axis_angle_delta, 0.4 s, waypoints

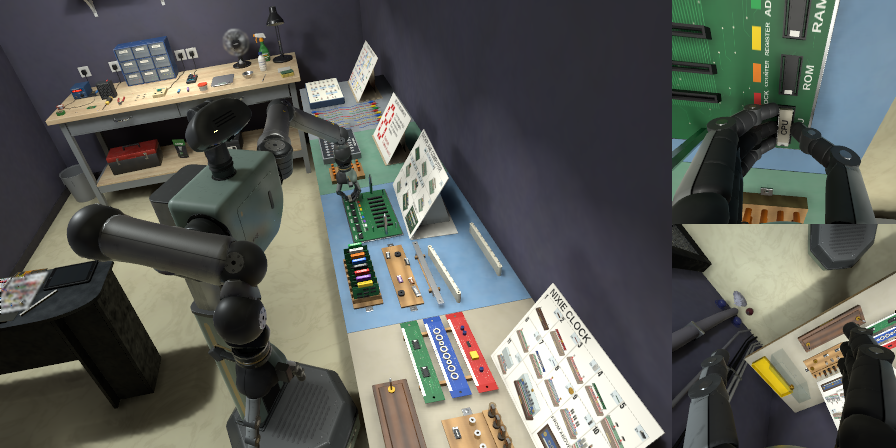R 429 -523 452, 0 0 -100, 0 100 0, 126, tips 0 -75 145, 23 74 147, 0 74 147, -23 74 147. L 100 730 30, 2 2 -100, -88 -47 -3, 14, tips 0 17 144, 23 -15 146, 0 -15 146, -23 -16 147. Base. Camera 789 -895 1188, -35 73 -59, 93 34 -13

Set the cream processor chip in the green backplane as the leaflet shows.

right position: 0.0 0.0 0.0; rotation: 0.39 -0.92 0.03 0.1
left position: 0.0 0.1 0.1; rotation: -0.71 0.47 -0.52 0.3; gripper: 2.1; thumb: 0.0 0.5 0.0; index: 0.0 -0.3 0.0; middle: 0.0 -0.3 0.0; ring: 0.0 -0.3 0.0
base: 0.0 0.0 0.0
